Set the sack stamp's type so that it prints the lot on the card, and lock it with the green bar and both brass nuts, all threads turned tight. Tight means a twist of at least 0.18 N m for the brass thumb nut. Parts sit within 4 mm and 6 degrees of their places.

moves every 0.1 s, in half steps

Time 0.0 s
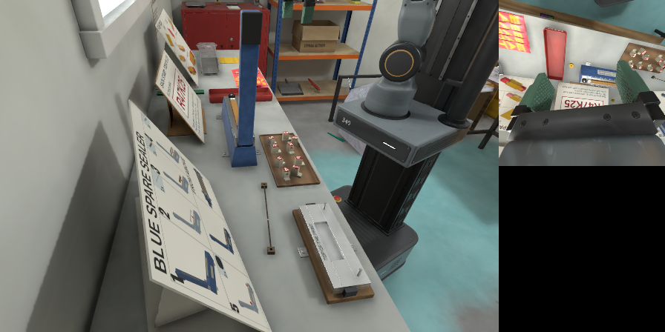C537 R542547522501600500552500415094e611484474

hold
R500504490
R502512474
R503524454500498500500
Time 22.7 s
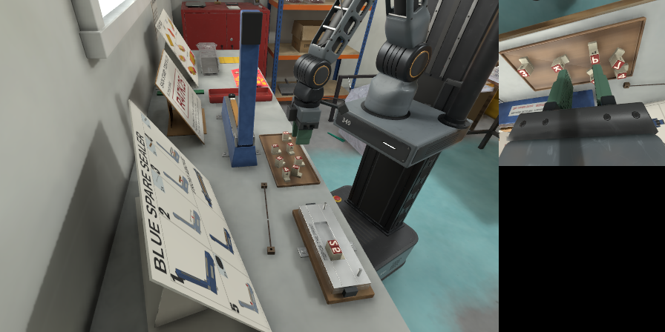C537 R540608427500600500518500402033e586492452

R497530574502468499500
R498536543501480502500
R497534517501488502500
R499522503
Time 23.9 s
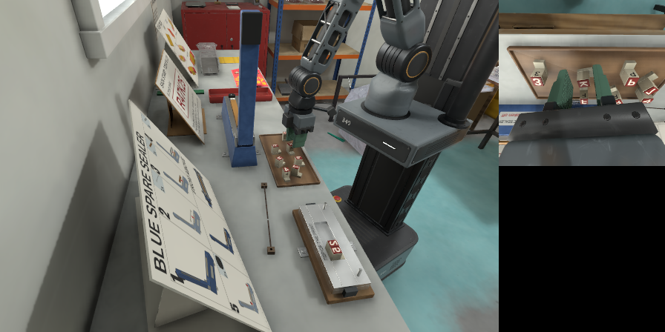C537 R539620438500600500535500406033e578496453

R500520500
R500514500
R500508500
hold
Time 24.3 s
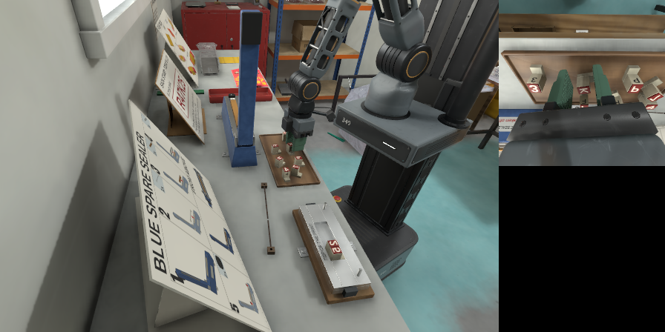C537 R539623438500600500535500406033e576498452

hold
R500500500500500500467
hold
hold
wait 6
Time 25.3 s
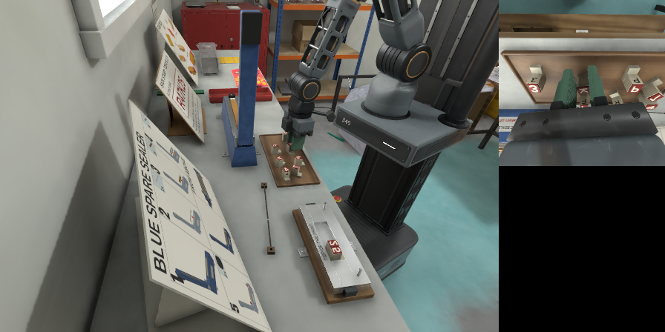C537 R539623438500600500535500406019e576498452

hold
hold
hold
R500482500
R499462498
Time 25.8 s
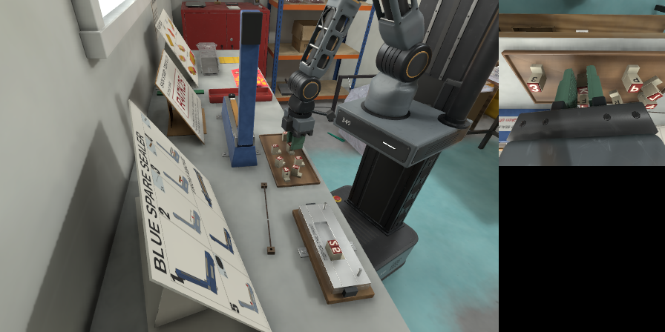C537 R539622438500600500535500406018e577497452

R500438493500496500500
R501426480500488500500
R502436450500478500500
R504458420500470500500
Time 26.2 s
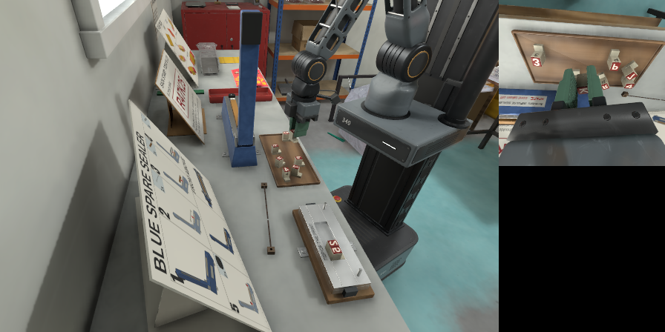C537 R540608432500600500543500410018e587491454

R503480401502462499500
R504494396499456498500
R503502394499452498500
R502502392499450498500
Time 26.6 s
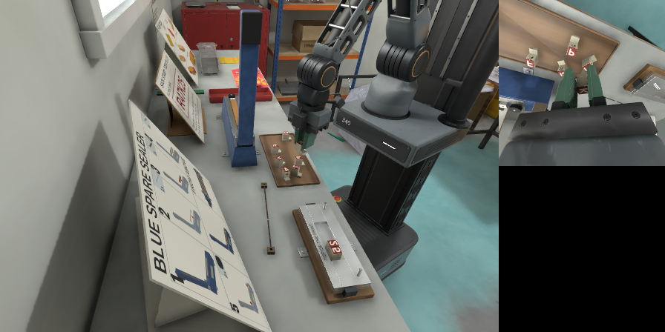C537 R540605410500600501569500428018e587494445

R503502394498448501500
R503502394498446501500
R505502393500446500500
R503502394499448498500
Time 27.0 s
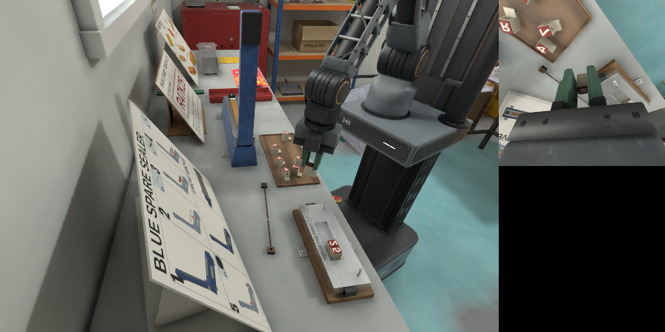C537 R541605387500600501592500461018e585500434

R504500396497450499500
R504500396498452501500
R504502396498456501500
R502504397500460500500
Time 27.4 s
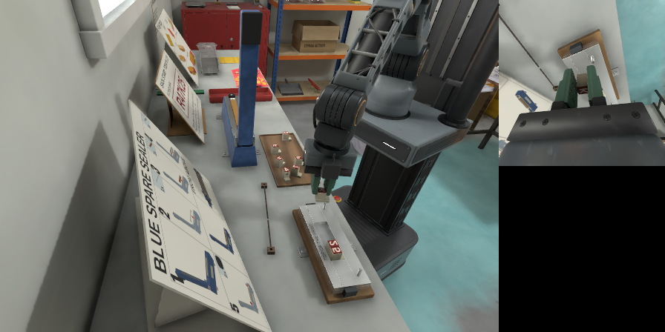C537 R542605364500600500600500496018e584509422

R501512405500468500500
R503522418497476499500
R501532448497484499500
R500534478
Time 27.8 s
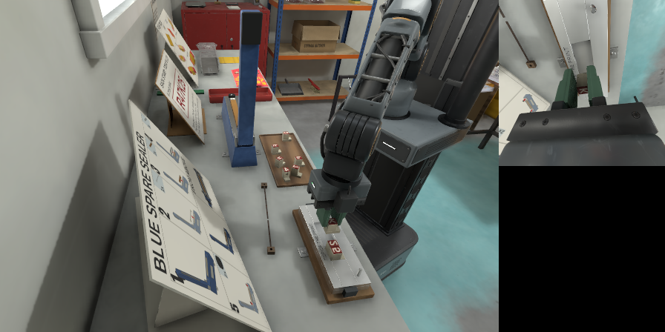C537 R543609347500600500599500515018e583522412

R499522496
hold
R500500500
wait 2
R500502500
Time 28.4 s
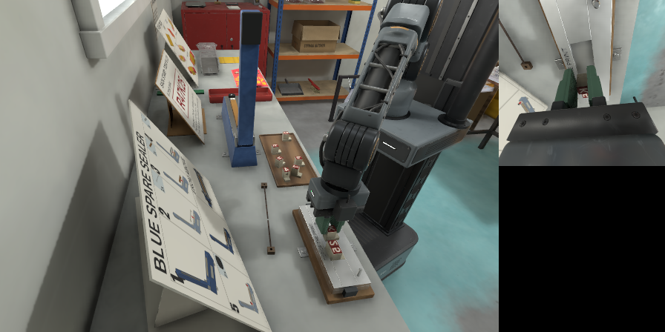C537 R543612346500600500599500516018e583523411

R501506497
R499510496
R501510497
R500510500
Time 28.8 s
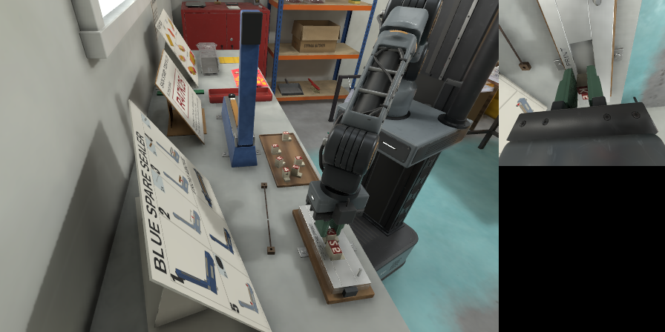C537 R543614346500600500599500516018e582525410

R500508500
R500506500
R500506500
R500506500
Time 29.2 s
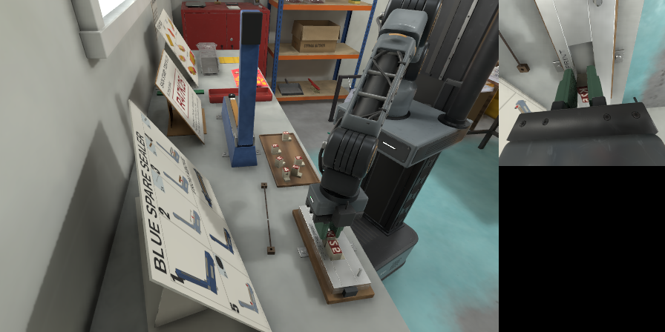C537 R543616346500600500599500516018e582526409

R501506497
R499504496
R499504496
R501502497500500500512
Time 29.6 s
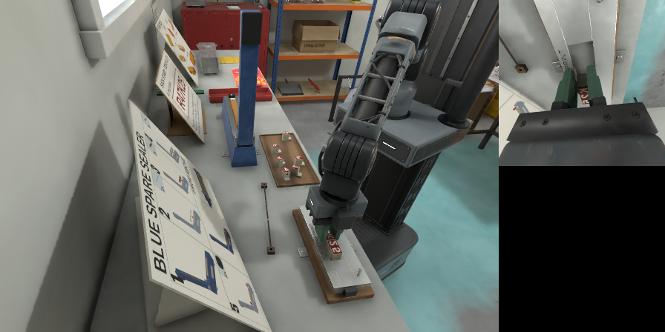C537 R543617345500600500599500516018e582527409

hold
hold
hold
hold
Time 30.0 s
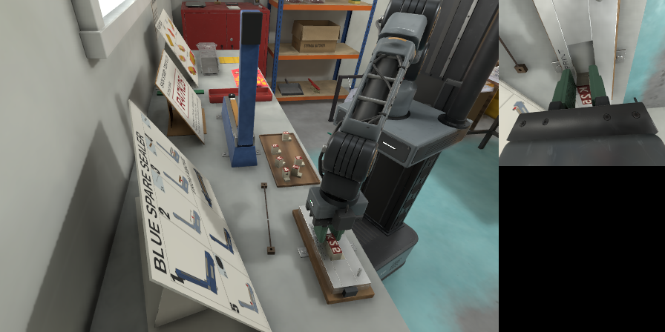C537 R543617345500600500599500516028e582527409

hold
hold
hold
R499482503500500500503
R498464508
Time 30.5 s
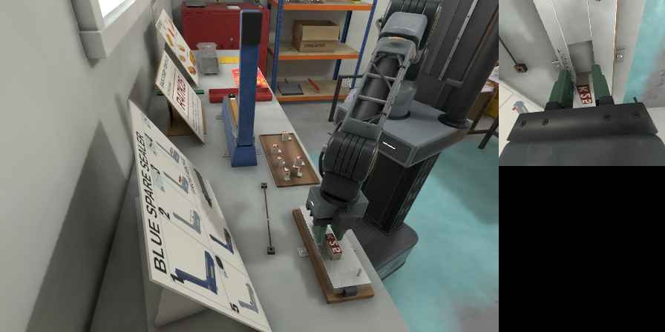C537 R543616345500600500599500516030e582526409

R498458536500506500500
R494466567500514500500
R492478592500522500500
R491492605500528500500
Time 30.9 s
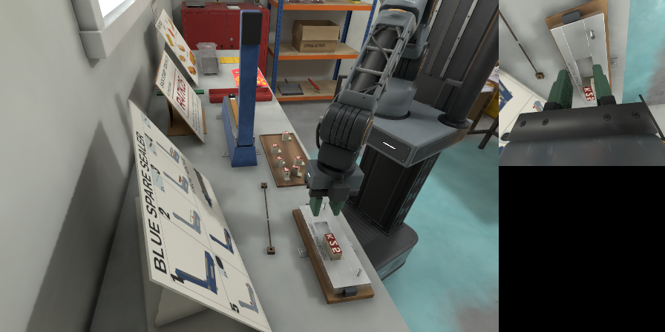C537 R542608358500600499600500506033e583514418

R491500608502532499500
R492500609502534499500
R492500609500534500500
R492500609500534500500
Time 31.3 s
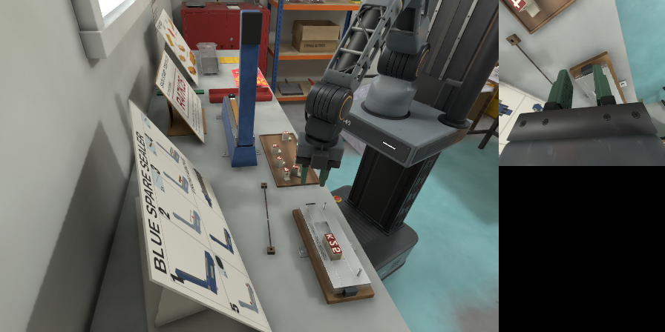C537 R540608382500600499598500481033e583503430

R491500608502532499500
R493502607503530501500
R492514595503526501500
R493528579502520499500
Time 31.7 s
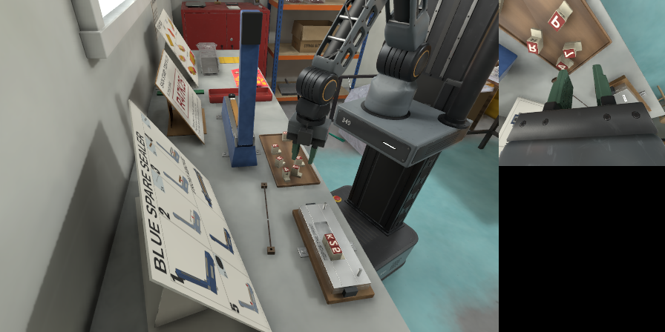C537 R539609404500600500592500460033e583498440

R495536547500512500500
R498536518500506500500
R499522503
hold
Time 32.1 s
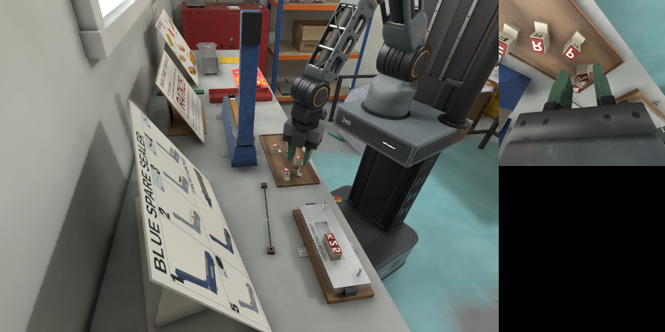C537 R538616410501600500589499454033e580499441

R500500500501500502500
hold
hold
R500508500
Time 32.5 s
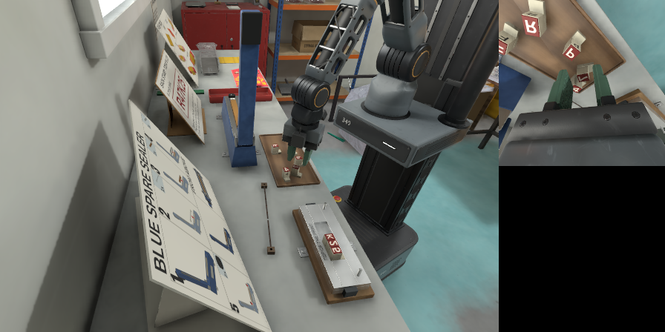C537 R538616410500600500589500454033e580499441

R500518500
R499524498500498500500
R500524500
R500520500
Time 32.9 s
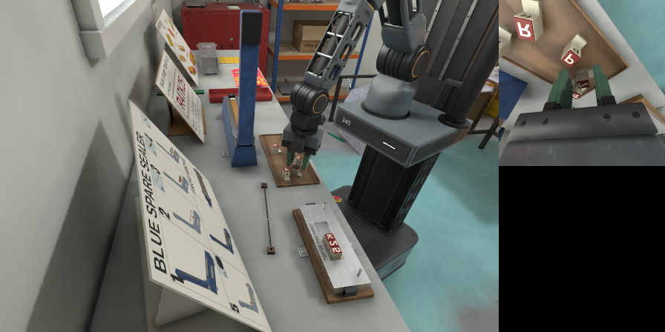C537 R538621410500600500589500455033e577502439

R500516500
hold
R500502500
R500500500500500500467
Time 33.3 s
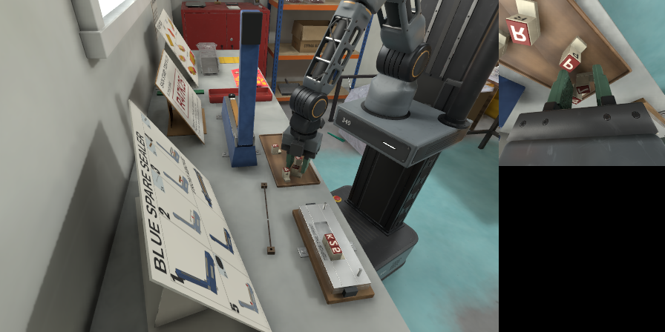C537 R538623410500600500589500455033e576503438

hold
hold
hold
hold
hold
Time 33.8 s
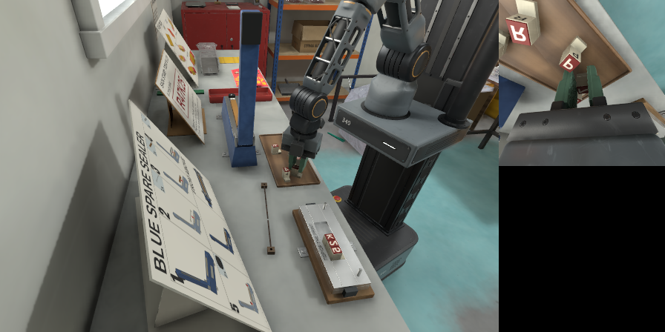C537 R538623410500600500589500455018e576503438

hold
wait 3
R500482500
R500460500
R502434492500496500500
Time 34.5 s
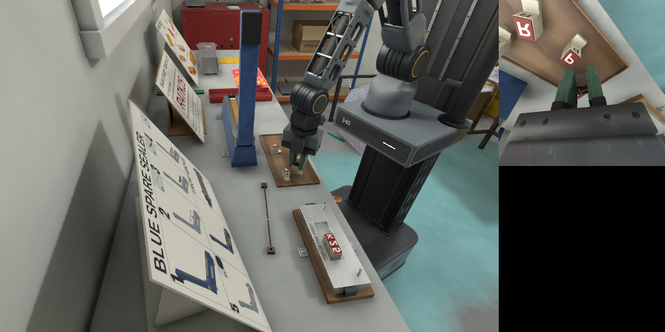C537 R538619410500600500589500455018e578501440

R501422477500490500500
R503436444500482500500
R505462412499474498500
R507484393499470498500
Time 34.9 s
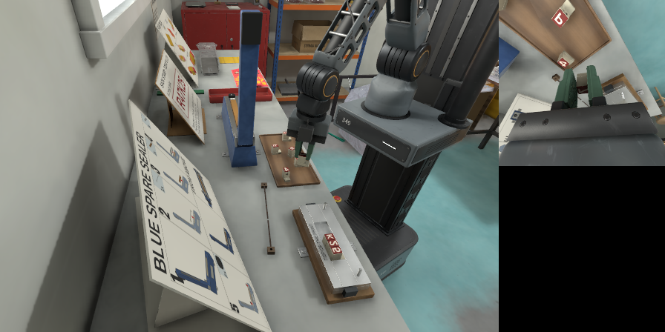C537 R539606399500600500594500467018e585497439

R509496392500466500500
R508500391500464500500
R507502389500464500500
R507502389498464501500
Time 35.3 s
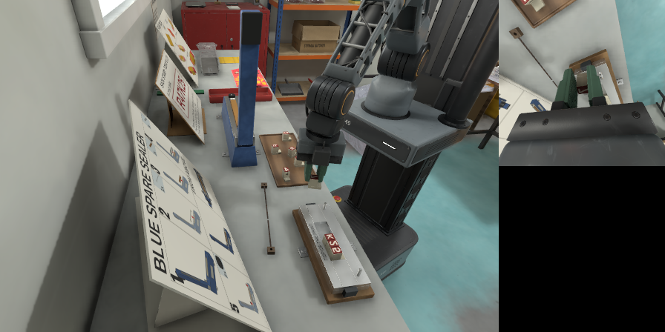C537 R540605378500600501599500489018e584505427

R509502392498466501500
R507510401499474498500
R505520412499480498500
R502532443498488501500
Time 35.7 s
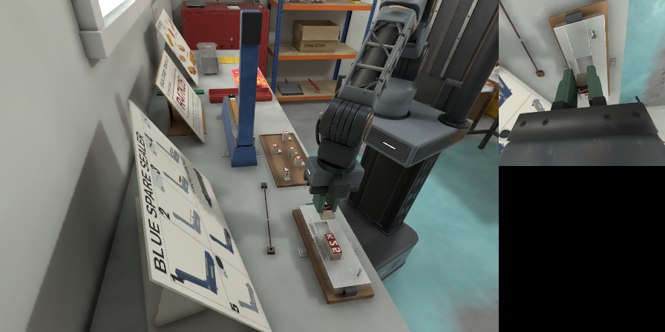C537 R542607353501600501599499514018e583517415

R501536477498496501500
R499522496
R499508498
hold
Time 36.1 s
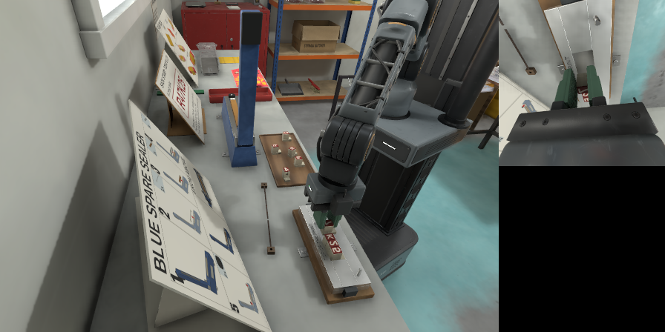C537 R543612350500600500599500515018e582521412

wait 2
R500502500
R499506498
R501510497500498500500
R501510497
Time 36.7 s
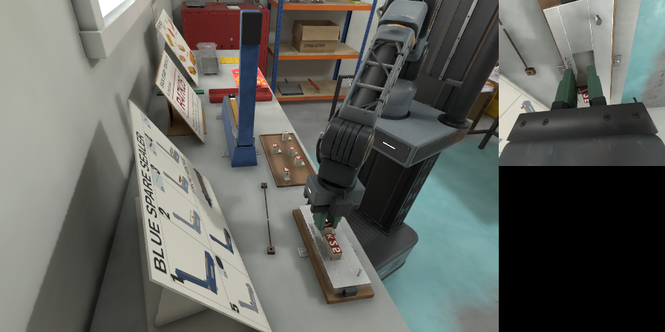C537 R542613350500600500599500516018e582522412

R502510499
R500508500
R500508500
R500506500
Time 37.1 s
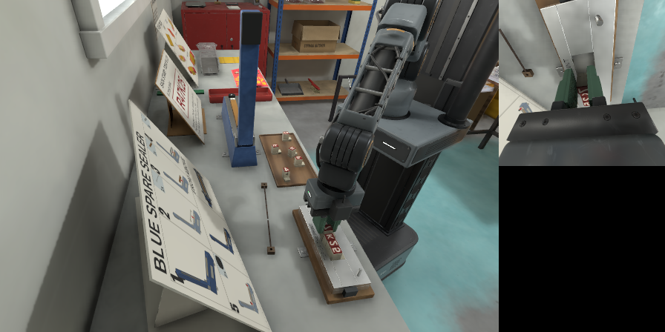C537 R543615349500600500599500516018e582523411

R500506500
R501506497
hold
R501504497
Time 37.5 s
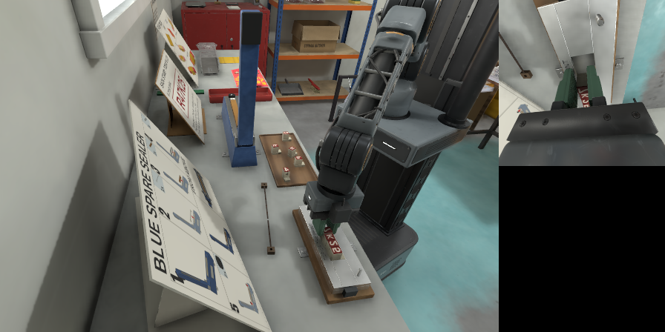C537 R543616349500600500599500516018e582524411

R501502497500500500512
hold
R501500497
hold
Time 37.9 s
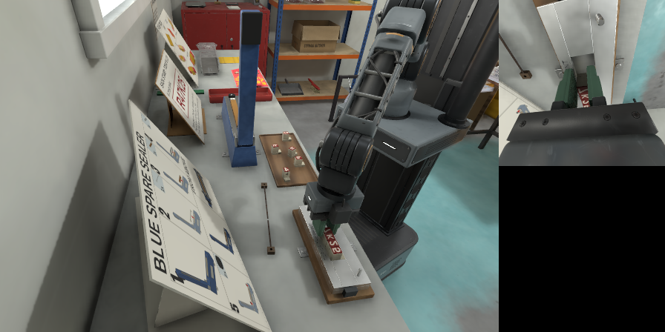C537 R543617349500600500599500516019e582524410

hold
hold
hold
hold
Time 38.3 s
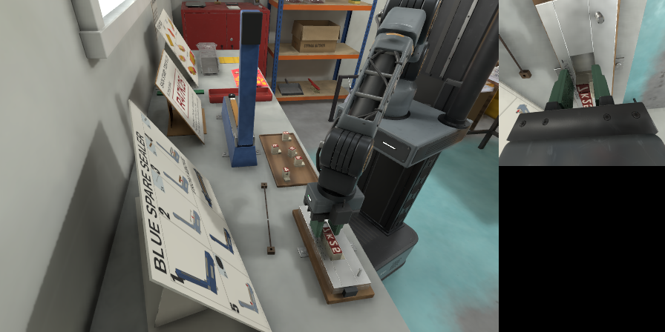C537 R543617348500600500599500516030e582525410

R498484501500500500503
R499468506500504500500
R495460528500516500500
R490462553500532500500
